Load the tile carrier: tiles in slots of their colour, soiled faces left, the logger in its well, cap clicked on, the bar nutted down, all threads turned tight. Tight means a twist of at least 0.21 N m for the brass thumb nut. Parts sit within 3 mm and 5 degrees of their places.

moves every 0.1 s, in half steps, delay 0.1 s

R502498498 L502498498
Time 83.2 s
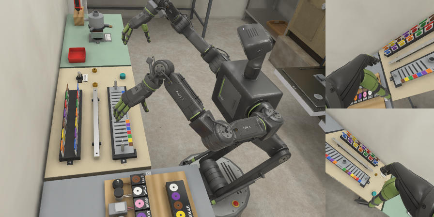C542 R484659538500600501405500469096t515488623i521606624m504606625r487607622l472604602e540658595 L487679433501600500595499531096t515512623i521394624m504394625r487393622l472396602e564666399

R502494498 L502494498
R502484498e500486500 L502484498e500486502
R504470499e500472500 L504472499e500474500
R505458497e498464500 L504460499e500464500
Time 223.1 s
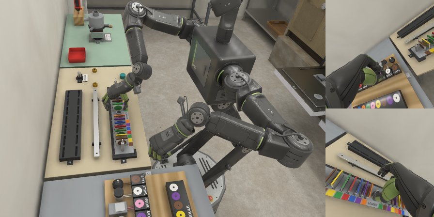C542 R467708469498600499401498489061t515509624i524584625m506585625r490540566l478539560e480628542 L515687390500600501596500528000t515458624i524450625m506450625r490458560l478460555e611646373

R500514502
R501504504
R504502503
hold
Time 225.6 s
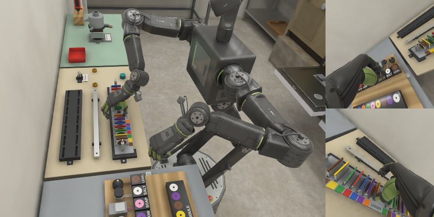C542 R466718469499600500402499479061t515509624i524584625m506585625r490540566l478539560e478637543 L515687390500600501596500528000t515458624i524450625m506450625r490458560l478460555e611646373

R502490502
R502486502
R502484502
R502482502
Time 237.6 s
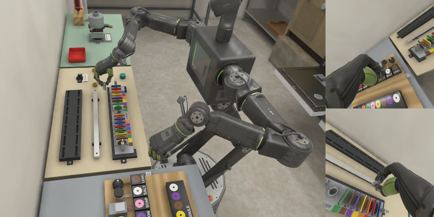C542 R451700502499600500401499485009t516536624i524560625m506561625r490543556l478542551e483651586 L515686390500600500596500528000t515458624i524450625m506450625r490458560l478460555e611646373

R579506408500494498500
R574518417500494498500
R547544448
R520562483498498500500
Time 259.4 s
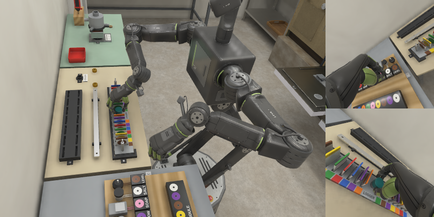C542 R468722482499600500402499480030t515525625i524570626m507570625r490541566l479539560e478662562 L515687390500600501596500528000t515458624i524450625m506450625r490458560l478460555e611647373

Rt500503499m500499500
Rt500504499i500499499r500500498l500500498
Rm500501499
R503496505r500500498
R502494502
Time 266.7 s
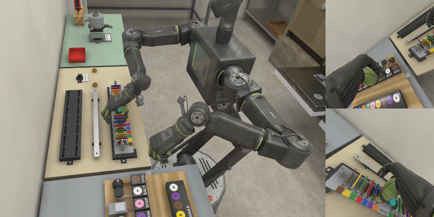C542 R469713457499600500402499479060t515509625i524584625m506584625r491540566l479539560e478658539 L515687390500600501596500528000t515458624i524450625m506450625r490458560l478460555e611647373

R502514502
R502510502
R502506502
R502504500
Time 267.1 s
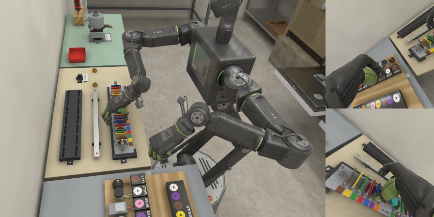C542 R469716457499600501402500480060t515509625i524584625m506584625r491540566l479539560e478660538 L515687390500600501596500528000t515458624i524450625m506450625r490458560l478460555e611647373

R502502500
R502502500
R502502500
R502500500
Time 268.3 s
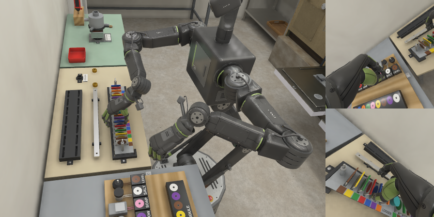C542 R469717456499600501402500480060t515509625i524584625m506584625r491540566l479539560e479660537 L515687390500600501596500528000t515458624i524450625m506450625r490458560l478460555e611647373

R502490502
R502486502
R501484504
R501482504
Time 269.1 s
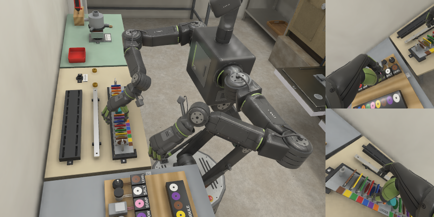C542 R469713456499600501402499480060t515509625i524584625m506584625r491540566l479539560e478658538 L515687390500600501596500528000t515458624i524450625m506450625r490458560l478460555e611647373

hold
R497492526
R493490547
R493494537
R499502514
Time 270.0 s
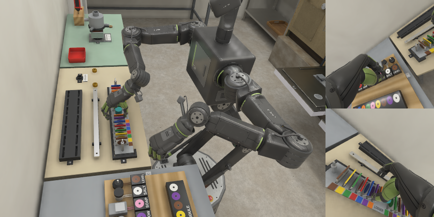C542 R468713463499600501402500480060t515509625i524584625m506584625r491540566l479539560e477658544 L515687390500600501596500528000t515458624i524450625m506450625r490458560l478460555e611647373

hold
R501506504
R501514504500498500500
R502516502
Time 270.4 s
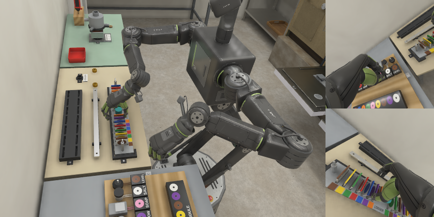C542 R468714463499600501402500480060t515509625i524584625m506584625r491540566l479539560e477658544 L515686390500600501596500528000t515458624i524450625m506450625r490458560l478460555e611647373

R500512502
R502506500
R502502500
R502502500
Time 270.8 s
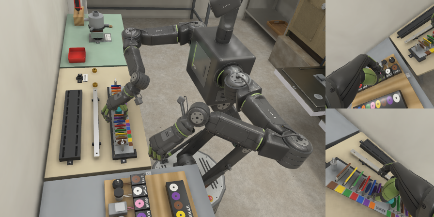C542 R468717463500600501402500479060t515509625i524584625m506584625r491540566l479539560e477659544 L515687390500600501596500528000t515458624i524450625m506450625r490458560l478460555e611647373

R502502500
R502500500
R502500500
hold
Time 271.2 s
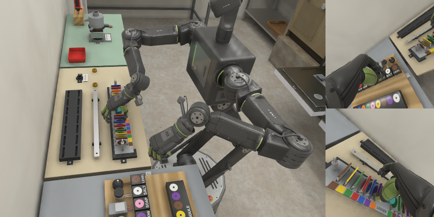C542 R468718462499600501402500479060t515509625i524584625m506584625r491540566l479539560e477660543 L515687390500600501596500528000t515458624i524450625m506450625r490458560l478460555e611647373

R502500502
hold
R502496502
hold
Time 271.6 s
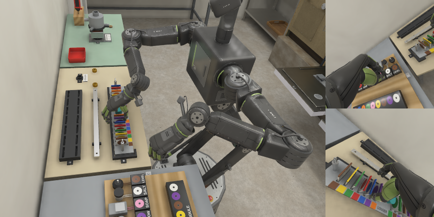C542 R468718462500600501402500479060t515509625i524584625m506584625r491540566l479539560e477660543 L515687390500600501596500528000t515458624i524450625m506450625r490458560l478460555e611647373

R502494502
hold
R501494504
R501490504
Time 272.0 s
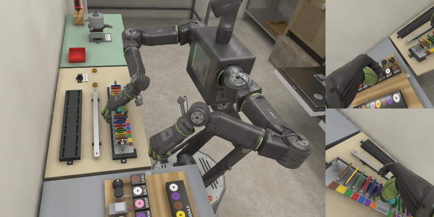C542 R468717462499600501402500479060t515509625i524584625m506584625r491540566l479539560e477660543 L515687390500600501596500528000t515458624i524450625m506450625r490458560l478460555e611647373

R501486504
R502484502
R500482502
R502484502
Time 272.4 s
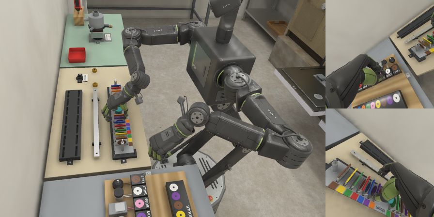C542 R468715462500600501402500479060t515509625i524584625m506584625r491540566l479539560e477659544 L515687390500600501596500528000t515458624i524450625m506450625r490458560l478460555e611647373

R502490502
hold
hold
hold
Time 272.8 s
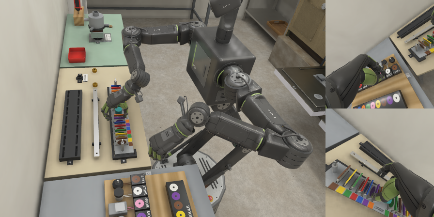C542 R468713462499600501402500479060t515509625i524584625m506584625r491540566l479539560e477657544 L515687390500600501596500528000t515458624i524450625m506450625r490458560l478460555e611647373

R497492526e498502522
R493488547e497504544
R495494538e498500530
R499502514
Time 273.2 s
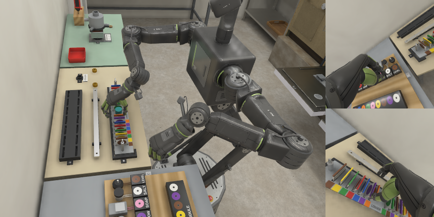C542 R467712467500600501402500479060t515509625i524584625m506584625r491540566l479539560e477658549 L515687390500600501596500528000t515458624i524450625m506450625r490458560l478460555e611646373

R502506502
hold
hold
R502500502
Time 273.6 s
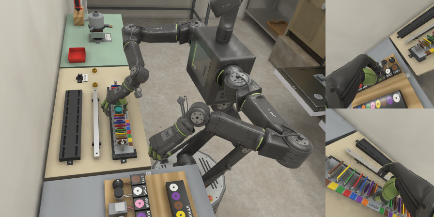C542 R467713468500600501402500479060t515509625i524584625m506584625r491540566l479539560e477658550 L515687390500600501596500528000t515458624i524450625m506450625r490458560l478460555e611647373

hold
hold
R499506504
R499514504498502502500
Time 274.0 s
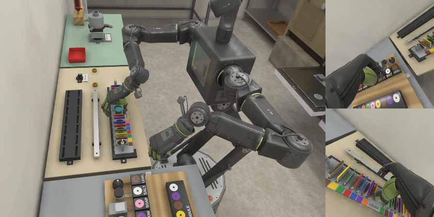C542 R467713468500600501402500479060t515509625i524584625m506584625r491540566l479539560e477658550 L515687390500600501596500528000t515458624i524450625m506450625r490458560l478460555e611647373

R502516502
R502512502
R502506502
R502504502
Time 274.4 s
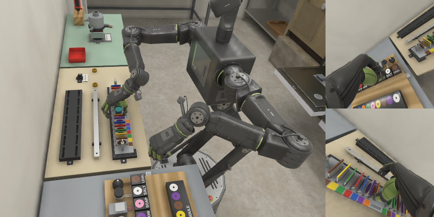C542 R466717468499600500402499480060t515509625i524584625m506584625r491540566l479539560e477660550 L515687390500600501596500528000t515458624i524450625m506450625r490458560l478460555e611647373

R502502500
R502500500
R502500500
R502502500
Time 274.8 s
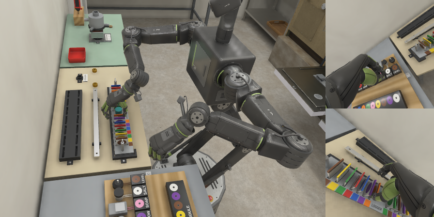C542 R466717468499600500402499480060t515509625i524584625m506584625r491540566l479539560e477660550 L515687390500600501596500528000t515458624i524450625m506450625r490458560l478460555e611647373

hold
hold
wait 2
R502496502
R502494502
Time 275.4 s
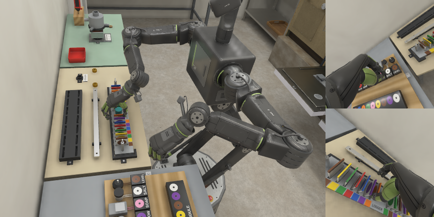C542 R466718468499600500402499480060t515509625i524584625m506584625r491540566l479539560e477661549 L515687390500600501596500528000t515458624i524450625m506450625r490458560l478460555e611647373

R502494502
R502494502
R501490504
R501486504
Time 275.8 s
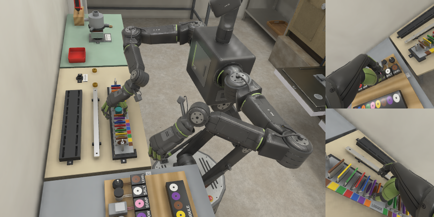C542 R466717468499600500402499480060t515509625i524584625m506584625r491540566l479539560e477660550 L515687390500600501596500528000t515458624i524450625m506450625r490458560l478460555e611647373

R502484502
R502482502
R502486502
R500492502
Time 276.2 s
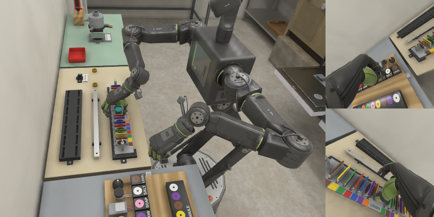C542 R467714468499600500402499480060t515509625i524584625m506584625r491540566l479539560e477659550 L515687390500600501596500528000t515458624i524450625m506450625r490458560l478460555e611647373

hold
R502496502
hold
hold
R501492504
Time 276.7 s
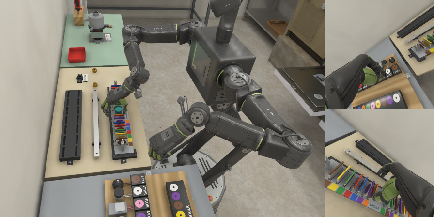C542 R466713468499600500402499480060t515509625i524584625m506584625r491540566l479539560e477658550 L515687390500600501596500528000t515458624i524450625m506450625r490458560l478460555e611647373

R501488506
R501494504
R502502502
R502504502
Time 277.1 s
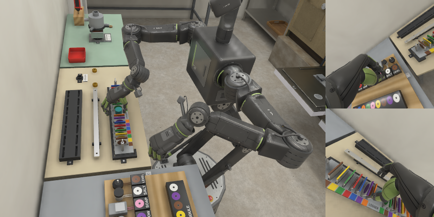C542 R466712469499600500402499480060t515509625i524584625m506584625r491540566l479539560e477657550 L515687390500600501596500528000t515458624i524450625m506450625r490458560l478460555e611647373

R502502502
R502500502502500500500
hold
hold
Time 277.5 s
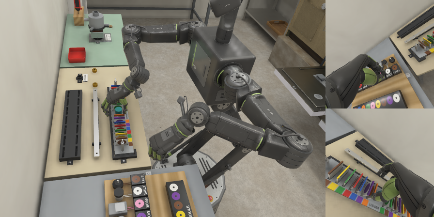C542 R466713469499600501402499480060t515509625i524584625m506584625r491540566l479539560e477658550 L515687390500600501596500528000t515458624i524450625m506450625r490458560l478460555e611647373

R502508502
R502516502500498500500
R502516502
R501512504
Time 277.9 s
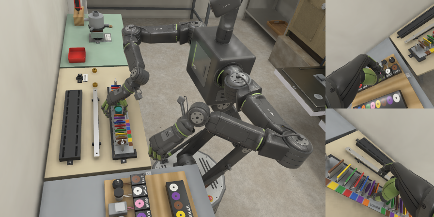C542 R467716468499600501402499479060t515509625i524584625m506584625r491540566l479539560e477659550 L515687390500600501596500528000t515458624i524450625m506450625r490458560l478460555e611647373

R502508502
hold
R502500500
R502500500
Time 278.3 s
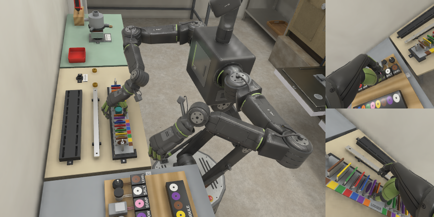C542 R466717468499600501402499479060t515509625i524584625m506584625r491540566l479539560e477660550 L515687390500600501596500528000t515458624i524450625m506450625r490458560l478460555e611647373

R502502500
R502502500
hold
R502500500
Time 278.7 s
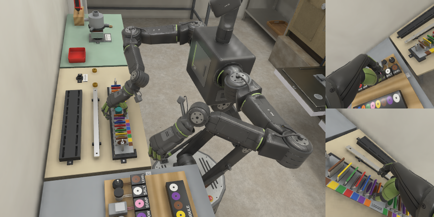C542 R467718468499600501402499479060t515509625i524584625m506584625r491540566l479539560e477660549 L515687390500600501596500528000t515458624i524450625m506450625r490458560l478460555e611647373

R502498502
R502496502
R502494502
R502494502
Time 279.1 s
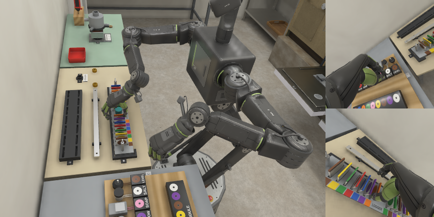C542 R467718468499600501402499479060t515509625i524584625m506584625r491540566l479539560e477660549 L515687390500600501596500528000t515458624i524450625m506450625r490458560l478460555e611647373

hold
R501494504
R501490504
R502486502
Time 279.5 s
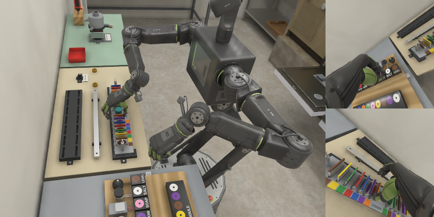C542 R467717468499600501402499479060t515509625i524584625m506584625r491540566l479539560e477660549 L515687390500600501596500528000t515458624i524450625m506450625r490458560l478460555e611647373

R502484502
R502482502
R501486504
R500492502
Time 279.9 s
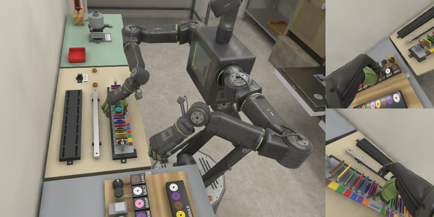C542 R467714468499600501402499479060t515509625i524584625m506584625r491540566l479539560e477658549 L515687390500600501596500528000t515458624i524450625m506450625r490458560l478460555e611647373

R500496502
R502496502
hold
hold
R501492504
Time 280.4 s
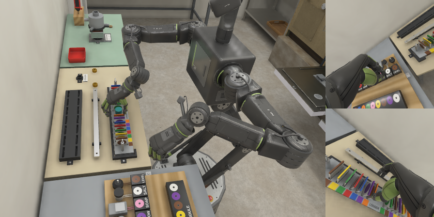C542 R467713468499600501402499479060t515509625i524584625m506584625r491540566l479539560e477658549 L515687390500600501596500528000t515458624i524450625m506450625r490458560l478460555e611647373

R501488506
R499494504498502500500
R500502502
R502504502500500500500
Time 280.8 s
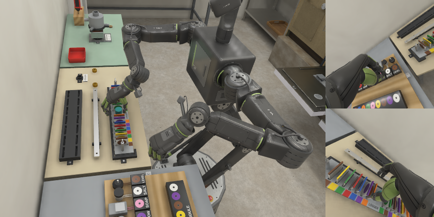C542 R466712469499600500402499480060t515509625i524584625m506584625r491540566l479539560e476657550 L515687390500600501596500528000t515458624i524450625m506450625r490458560l478460555e611647373

R502502502
R502500502
hold
hold
R502508502
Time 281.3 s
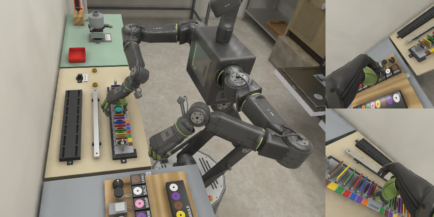C542 R466713469499600501402499479060t515509625i524584625m506584625r491540566l479539560e477658550 L515687390500600501596500528000t515458624i524450625m506450625r490458560l478460555e611647373

R502516502
R502516502
R502512502
R502506500
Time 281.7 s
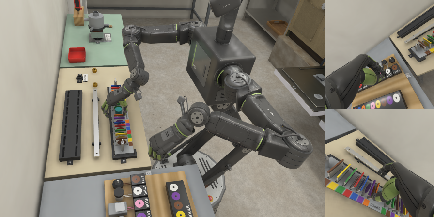C542 R466716469499600501402499479060t515509625i524584625m506584625r491540566l479539560e477659550 L515687390500600501596500528000t515458624i524450625m506450625r490458560l478460555e611647373

R502502500
R502500500
R502502500
hold
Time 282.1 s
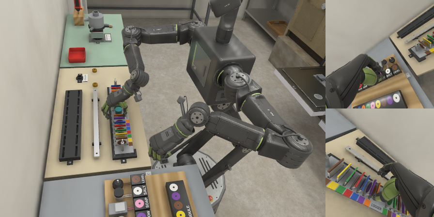C542 R466717468499600501402499480060t515509625i524584625m506584625r491540566l479539560e477660549 L515687390500600501596500528000t515458624i524450625m506450625r490458560l478460555e611647373

R502500500
R502500500
hold
hold
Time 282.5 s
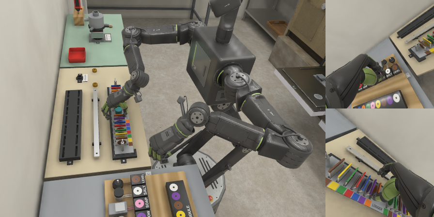C542 R467718468499600501402499479060t515509625i524584625m506584625r491540566l479539560e477660549 L515687390500600501596500528000t515458624i524450625m506450625r490458560l478460555e611647373

hold
R502496502
R501494504
hold
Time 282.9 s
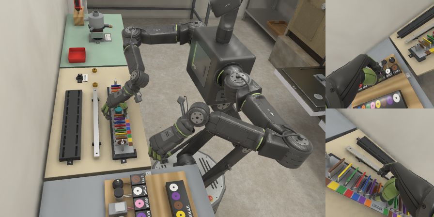C542 R467718468499600501402499479060t515509625i524584625m506584625r491540566l479539560e477660549 L515687390500600501596500528000t515458624i524450625m506450625r490458560l478460555e611647373

R502494502
R502490502
R502486502
R501484504
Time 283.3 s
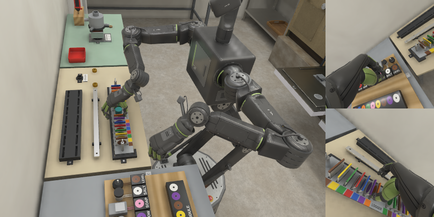C542 R467717468499600501402499479060t515509625i524584625m506584625r491540566l479539560e477659549 L515687390500600501596500528000t515458624i524450625m506450625r490458560l478460555e611647373

R501482504
R502486502
R502490502
hold
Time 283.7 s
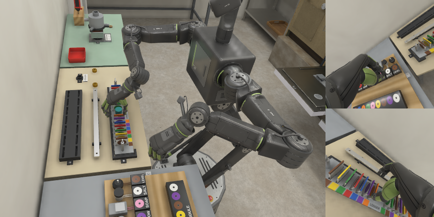C542 R467714468499600501402499479060t515509625i524584625m506584625r491540566l479539560e477658549 L515687390500600501596500528000t515458624i524450625m506450625r490458560l478460555e611647373

hold
hold
R493466517t500510500i499495500m501495500 L465508524500502500500t500500499i499500500m500499500
R481438535 L426522545t499509500i501491501m501490501r500500502l500500502
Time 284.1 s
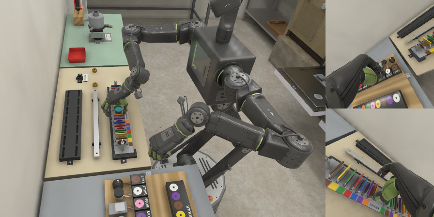C542 R467713468499600501402499479060t515509625i524584625m506584625r491540566l479539560e477658549 L514687390500600500596500528000t515458624i524450625m506450625r490458560l478460555e611647373

R460452568i500495500m500495500 L404528554500504500500t499519500i501483501m501479501r500501505l501501504
R444482599i500495500m500495500e508496605 L397530559t500521501i500480501m500480500
R437496612t500501499i500499500m500499500e517506611 L398530561498504500500i499484499m500486499r500501503l500501503
R439498614t500503499i500498500m500498499r499500499l500500499e525500609 L400528562
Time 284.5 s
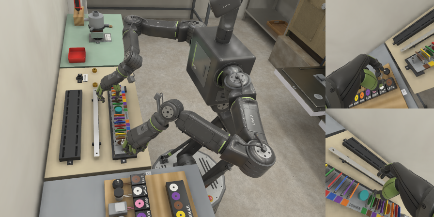C542 R456705485499600500402499480043t515518625i524577625m506577626r491540566l479539560e477653565 L492694402500600501597499526032t514477625i524432626m506430625r490459565l479461559e585655370

R439496612t500502500r499500500e531492600 L401528560500504502500l500500501
R439498610t500502500i500498500m500498500r500500499 L399532558500504502500
R438504608t500499500i500498500m500498501r500500501l500500501 L402540554500504502500
R438514606 L406550551500504502500
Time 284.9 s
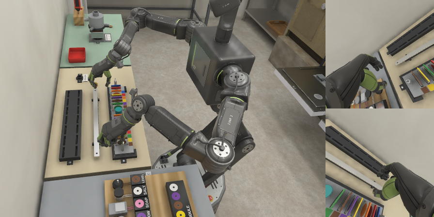C542 R442705509499600500402500479040t515521624i524575625m506576625r490540565l479539559e484652588 L469701415501600500597499523040t515481625i524426625m506426625r490460566l479461560e559663376

R452552588m500499500 L427576541
R467586565 L449596529
R480592541 L468594516
R487578524 L482578509
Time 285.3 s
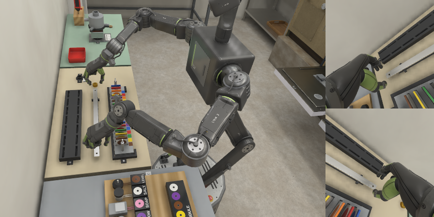C542 R431719527500600500402500479040t515519624i524574625m506574625r490540566l479539560e491656600 L454719423501600500598499521040t515481625i524426625m506426625r490460566l479461560e543671385

R496546509 L494548501
R502516500 L500518498
L502502498
hold
